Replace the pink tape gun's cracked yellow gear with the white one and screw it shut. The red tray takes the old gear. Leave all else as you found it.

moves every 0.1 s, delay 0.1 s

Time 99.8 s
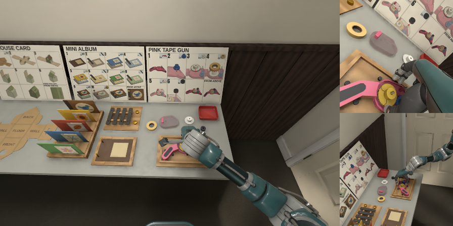C552 R512661331501600500503500600050t515515625i524580626m506579625r490540566l479539559e577625255 E500552

Rt500505499i500498499m500499499r499500500l500500499
Rt500502500i500498500m500498500l500500499
Rm500498500
Rt500501500i500499500
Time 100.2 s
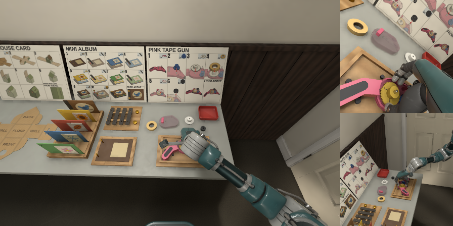C552 R512663331500600500503500600043t515518624i524576625m506576625r490540566l479539559e577625255 E500552

Rt500505500i500495500m500495500
Ri500495500
Rt500505500i500495500m500495500
Rt500504500i500495500m500495500
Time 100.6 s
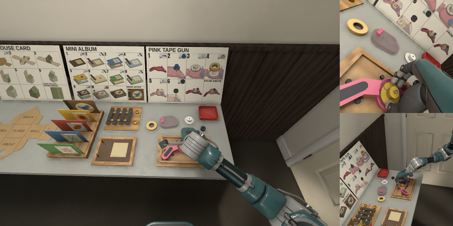C552 R512663331500600500503500600035t515521624i524571625m506571625r490540566l479539559e577625255 E500552

Rt500504500i500495500m500495500
Rt500504500i500495500m500495500
Rt500504500i500495500m500495500
Rt500505500i500495500m500495500
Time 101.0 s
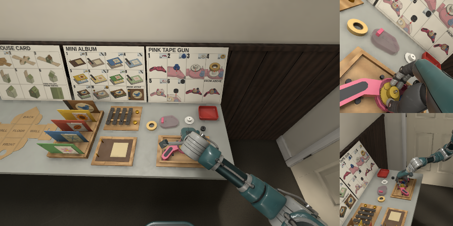C552 R512663331500600500503500600024t515526624i524565625m506565625r490540566l479539559e577625255 E500552

Rt500505500i500495500m500495500
Rt500505500i500494500m500495500
Rt500502499i500498499m500499499
Rt500506498i499497499m500498499r500500499
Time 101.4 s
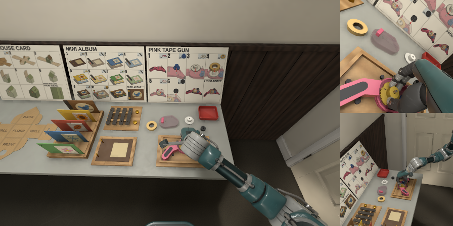C552 R512663331500600500503500600017t515529625i524561626m506561626r490540566l479539559e577625255 E500552

Rt501511497i499496498m500496498r500500497l501500497
Rt501512497i499495498
Rt501512497i499494498m499494498r500500497
Rr500500497l501501498
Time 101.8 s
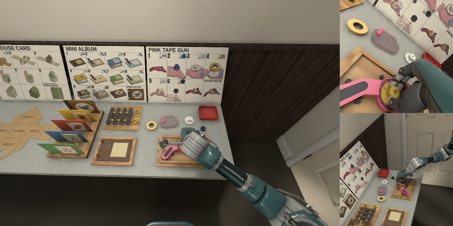C552 R512663331500600500503500600016t515530624i524561625m507561625r490540563l479539557e577625255 E500552

Rl501500498
Rr500500497l500500498
R499497499r500501497l500500498
R499486499e504495506
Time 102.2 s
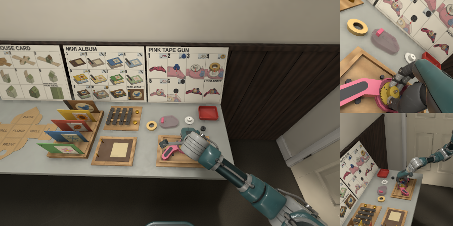C552 R512663331500600500503500600016t515530624i524561625m506561625r490540560l479539554e577625255 E500552

R500473500500499500500r500501498l500501498
R504470505500495500500
R508474512500491500500r500501498l500501498
R515484522500487500500
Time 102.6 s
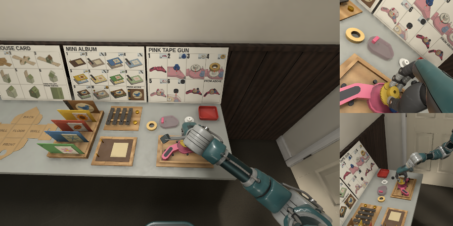C552 R513653332500600500498500600016t515530624i524561625m506561625r490541558l478540552e579623258 E500552

R521492531500483500500
R523496535500482500500r500501499l500501499
R524497535500482501500
R524499534500482501500
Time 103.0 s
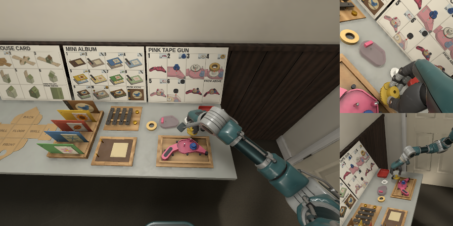C552 R522650345501600500474501597016t515530624i524561625m506561625r490542556l478541551e586614264 E500552

R524499534501482500500
R524499534501482500500
R524499535500482500500
R524499535500482501500
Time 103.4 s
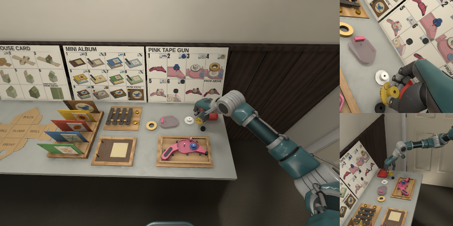C552 R533650360501600499449501586016t515530624i524561625m506561625r490542556l478542551e591606270 E500552

R523500534501482501500
R523504533501482500500
R521510531501482500500
R515517522501484500500
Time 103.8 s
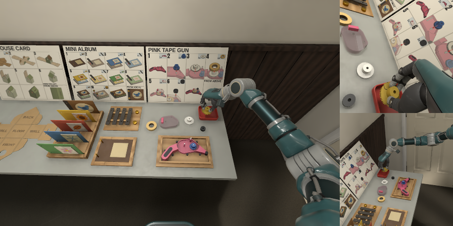C552 R543651375500600499428501569016t515530624i524561625m506561625r490542556l478542551e587601281 E500552

R508522512501488500500
R503515504501493499500
hold
R500499498
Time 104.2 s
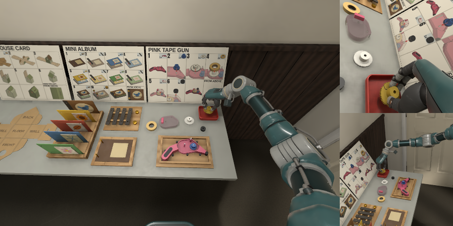C552 R546658380500600500418500557016t515530624i524561625m506561625r490542556l478542551e579600288 E500552

hold
hold
hold
R499500498
R499501497
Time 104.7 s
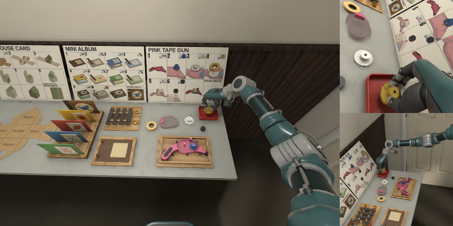C552 R547658380500600500418500558016t515530624i524561625m506561625r490542556l478542551e579600288 E500552

R499501497
R499501497
R499502497
R499503498
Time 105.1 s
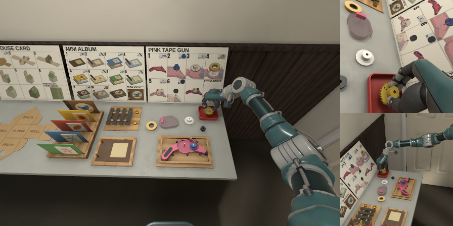C552 R547659379500600500418500558016t515530624i524561625m506561625r490542556l478542551e579601288 E500552

R499504499
R498504499
R499504499
R499504499
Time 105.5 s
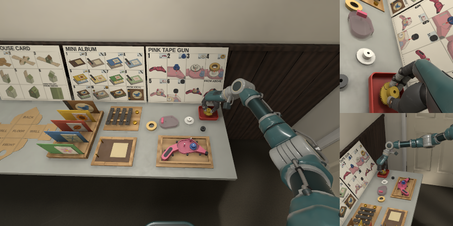C552 R546661379500600500418500558016t515530624i524561625m506561625r490542556l478542551e578601287 E500552

R499504499
R498504499
R499504498
R499505498
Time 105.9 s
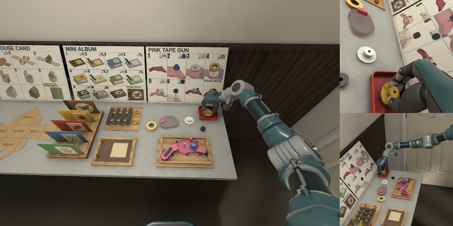C552 R546663379500600500418500558016t515530624i524561625m506561625r490542556l478542551e577602288 E500552

R500504499
R499502499
R499501499
R499501498
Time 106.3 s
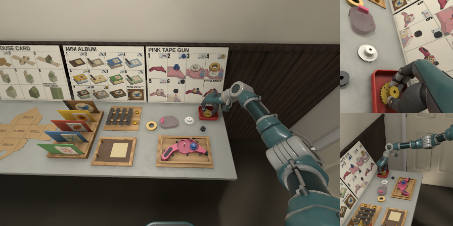C552 R546665379500600500418500558016t515530624i524561625m506561625r490542556l478542551e577602288 E500552

R499502498
hold
R499499499t500511497i498493498m501494497r499501500
hold
hold
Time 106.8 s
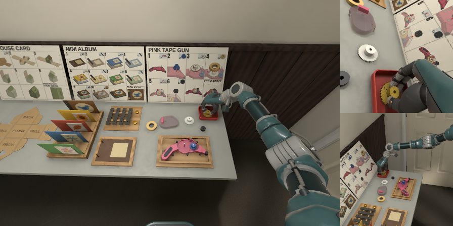C552 R546665380500600500418500558016t515530624i524561625m506560625r490543556l478542551e577602288 E500552

hold
Ri499494498m499495498
hold
Rt500508498i499496499m500497499
Rt500502500i500499500m501499500
Rt500499500i500501500m501501500
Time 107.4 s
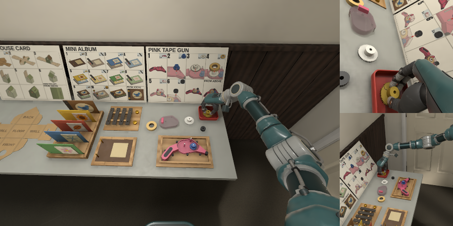C552 R546665379500600500418500558016t515530624i524560625m506561625r489543556l478542551e577602288 E500552

Rt500499500i500501500m500501500
Rt500498500i500502500m500502500
Rt500498500i500503500m500503500
Rt500494500i500508500m500508500r500499502l500499501
Rt500490500i500512500m500512500r500498504l500498504
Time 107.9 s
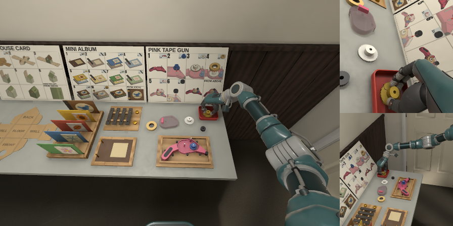C552 R546665379500600500418500558021t515527625i524563626m507563625r489543556l478542551e577602288 E500552

Rt500493500r500499503l501498506
Rr500499506l501500504
Rl501500502
Rr500500504l500500502
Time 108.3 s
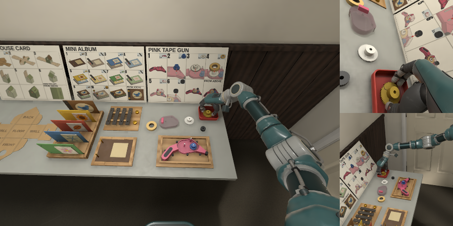C552 R546665379500600500418500558041t514519625i524575626m507575625r490541560l478540556e577602288 E500552

Rr500500502
Rr500500502l500500502
R499495499
R499482498l501500501
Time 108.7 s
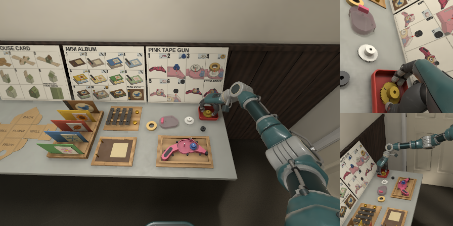C552 R546665379500600500418500558042t514519625i524575626m507575625r490541565l478540558e577602288 E500552

R499471498500502500500r500499501
R496470497500509500500
R492476496500515500500l500499501
R485483493500517500500
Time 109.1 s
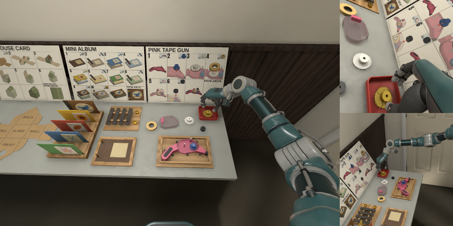C552 R545655379500600500424500565042t514519625i524575626m507575625r490540566l479540559e581601286 E500552

R480487491500518500500
R478491489500519500500
R477495489500519500500
R476498489500518500500
